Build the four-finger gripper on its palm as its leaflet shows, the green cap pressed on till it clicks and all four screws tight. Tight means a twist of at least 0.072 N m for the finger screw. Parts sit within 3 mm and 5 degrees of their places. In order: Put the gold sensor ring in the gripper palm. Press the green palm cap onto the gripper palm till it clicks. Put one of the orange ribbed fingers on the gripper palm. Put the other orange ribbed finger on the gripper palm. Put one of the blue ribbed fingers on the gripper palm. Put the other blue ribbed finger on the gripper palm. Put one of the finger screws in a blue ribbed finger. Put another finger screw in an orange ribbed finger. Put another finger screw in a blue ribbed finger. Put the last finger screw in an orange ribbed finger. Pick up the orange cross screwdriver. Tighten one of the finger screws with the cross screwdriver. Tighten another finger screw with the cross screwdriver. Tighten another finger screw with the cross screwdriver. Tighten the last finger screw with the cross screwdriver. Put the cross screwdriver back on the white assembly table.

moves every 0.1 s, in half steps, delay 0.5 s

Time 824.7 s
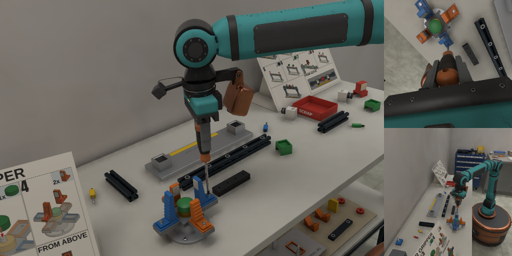C528 R497603422500600500475500597031

R504494500500360500500
R504496498500354500500
R504496499500352500500
R504496500501352502500
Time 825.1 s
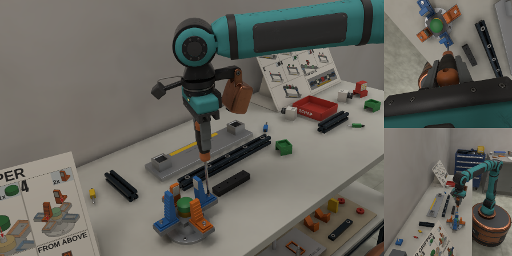C528 R497602422500600500457500590031

R504496500501350502500
R504496499500350502500
R504496500500350500500
R504496501500350500500
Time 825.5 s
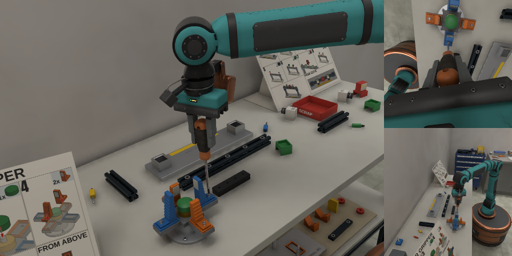C528 R497601422501600500407501536031

R504496502500350500500
R504496501499350502500
R504496502499350501500
R503498501500350500500
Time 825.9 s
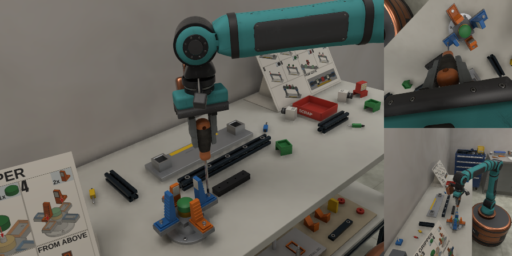C528 R497601422500600500409500458031

R503498501500350500500
R502498502500350500500
R502496500500350500500
R502496501500350500500
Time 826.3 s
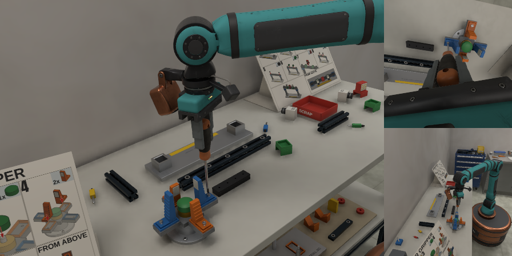C528 R497601422500600500468500405031

R502496501500350500500
R502496501498350499500
R500496500499350498500
R500496500500350500500
